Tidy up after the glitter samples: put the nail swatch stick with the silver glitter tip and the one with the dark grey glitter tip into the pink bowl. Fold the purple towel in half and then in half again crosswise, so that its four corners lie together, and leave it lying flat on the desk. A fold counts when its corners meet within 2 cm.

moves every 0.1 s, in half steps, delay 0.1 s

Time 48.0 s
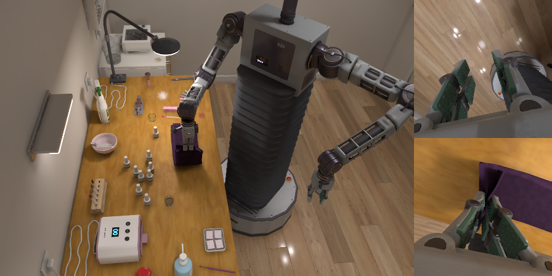C545 R486826562501600491488509599008e505793660 L627820482500600500402500519041e707715523

R486480590479500499500
R490492587481500496500
R491500582481500496500e522478610
R489504577481500498500e519468606
R491508574483500498500e527466598
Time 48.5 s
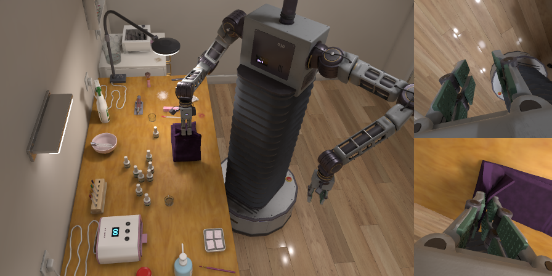C545 R483823585503596472489528595007e510790691 L628820482500600500402500519041e707715523

R490512572483500498500e545470586
R492516570481500498500e581488565
R492520572481500498500e606496547
R493530576481500498500e597484547
R491542582479500499500e580468553
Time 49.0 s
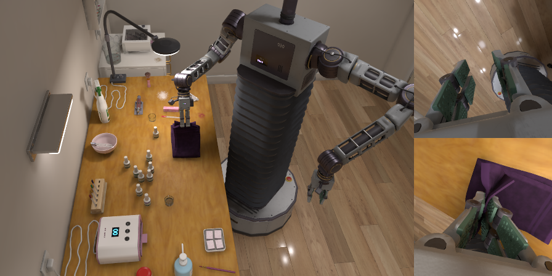C545 R480828604505590456489544589007e527784713 L627820482500600500402500519041e706715523

R490552580479500497500e566468546
R490558572479500497500
R491560566479500499500
R492560562479500499500
R494542545485500499500
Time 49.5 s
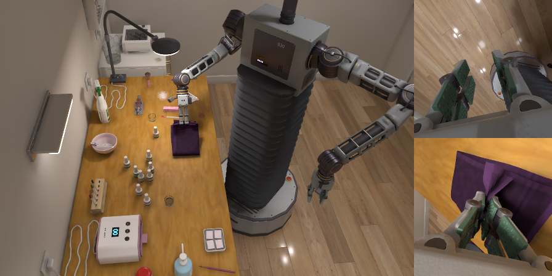C545 R477843624507579440491561579007e545777724 L627820482500600500402500519041e706715523

R498516519
hold
hold
hold
hold
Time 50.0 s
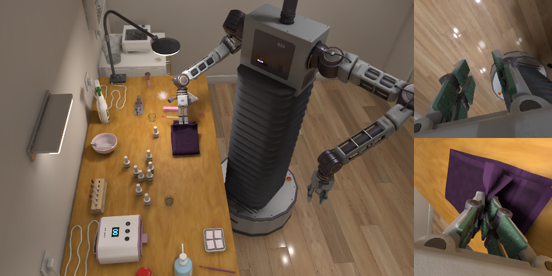C545 R477847627507577437491564576007e548776725 L627820482500600500402500519041e706715523

hold
R500500500
hold
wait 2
R499510513
R498522525
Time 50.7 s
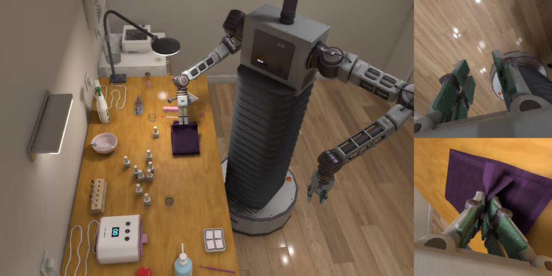C545 R477848627507577437491564576007e547776725 L627820482500600500402500519041e706715523

R497528531
R497528531
R497528530
R498526527
R500516516
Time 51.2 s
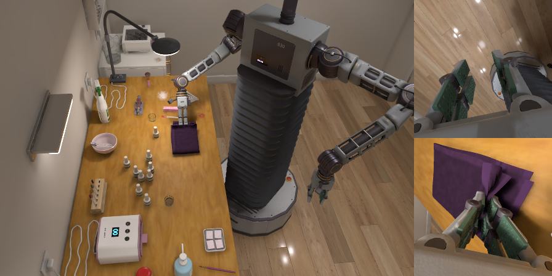C545 R476856635508577436491564576007e548775725 L627820482500600500402500519041e706715523

hold
hold
hold
hold
R499494504500500500512
R499492506500500500532
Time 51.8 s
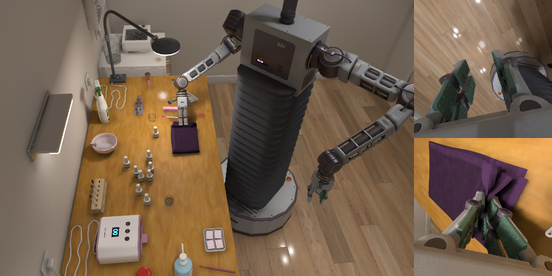C545 R476857636507577437491564576007e549775725 L627820482500600500402500519041e706715523

R499490506
R499490504
hold
hold
hold
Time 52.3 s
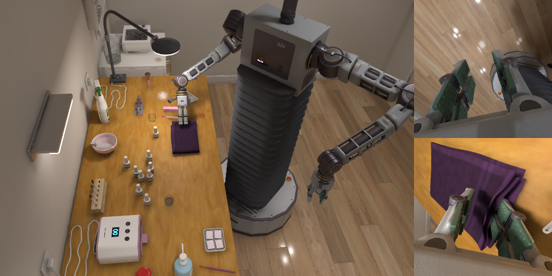C545 R476856637507577437491564577039e549775726 L627820482500600500402500519041e706715523

hold
R508478508521500501500
R518460514542500504490
R536462512551500506500e487478522
R553476508551500506500e491492506
R557492505547500505493
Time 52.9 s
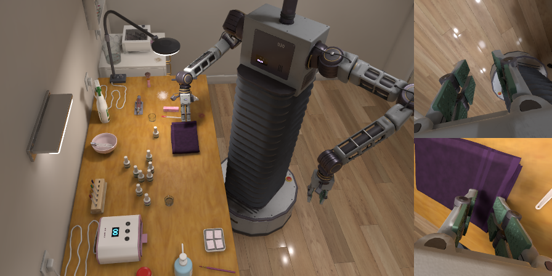C545 R481849639504592462489538592029e547770730 L627820482500600500402500519041e706715523

R552508502538500505500
R537528501527500502500
R519544502
R505544503502500500500
R501532504
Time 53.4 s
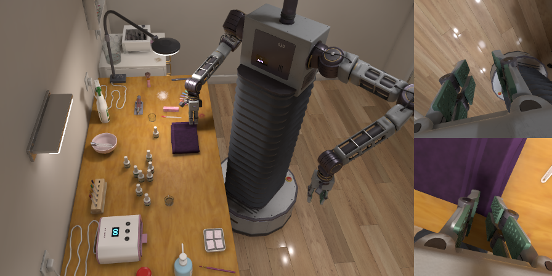C545 R491856639502599487488514598022e545773727 L627821482500600500402500519041e706715523

R500516502
R500506502
hold
hold
hold
R499468502
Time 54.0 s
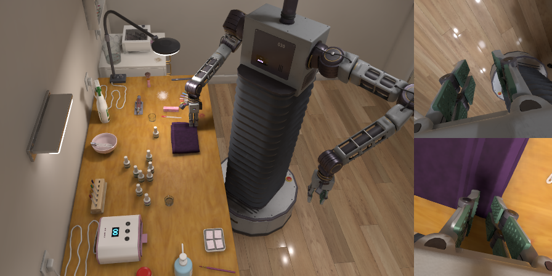C545 R491859639501599486488514598022e545774726 L628821482500600500402500519041e706715523

R495434503500500500519
R486426503
R480432503500500500537
R476436504
R472436504500500498526
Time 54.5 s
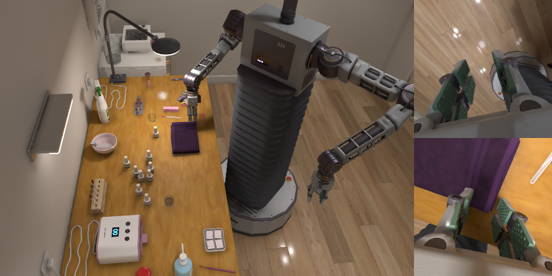C545 R488845639501599487488513598052e544772729 L627820482500600500402500519041e706715523

R470436503
R472442504
R482466504
R495488503
hold
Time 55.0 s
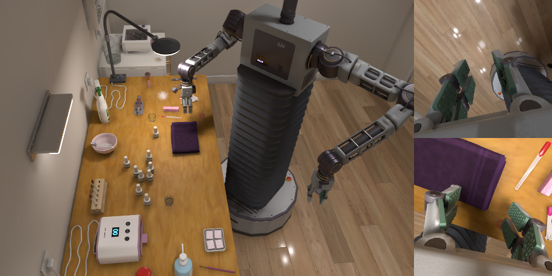C545 R481830640502599486488514598078e539771729 L627820482500600500402500519041e706715523

hold
hold
hold
hold
hold
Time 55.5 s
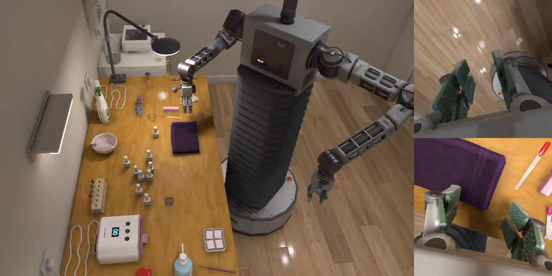C545 R482830640502599487488514598078e539771729 L627820482500600500402500519041e706715523

hold
hold
hold
hold
hold
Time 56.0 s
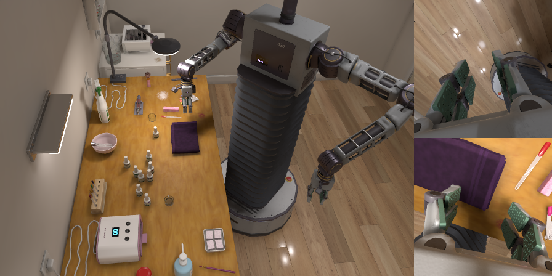C545 R482830640502599487488514598078e539771729 L627820482500600500402500519041e706715523

done
